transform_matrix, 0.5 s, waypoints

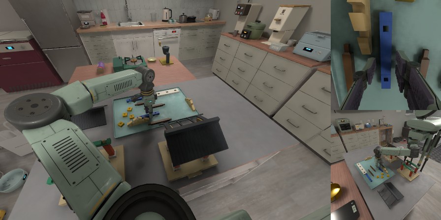R 728 -85 833, 0 -1 -100, 100 6 0, 34. Base. Camera 234 -25 1334, 68 -21 -70, -30 -95 0
matrix: -0.057 0.998 0.002 0.728 0.998 0.057 -0.006 -0.085 -0.006 0.002 -1.000 0.833; gripper: 0.034
base: 0.000 0.000 0.000

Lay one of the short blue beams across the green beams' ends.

matrix: -0.057 0.998 0.003 0.728 0.998 0.057 -0.007 -0.085 -0.007 0.003 -1.000 0.826; gripper: 0.008
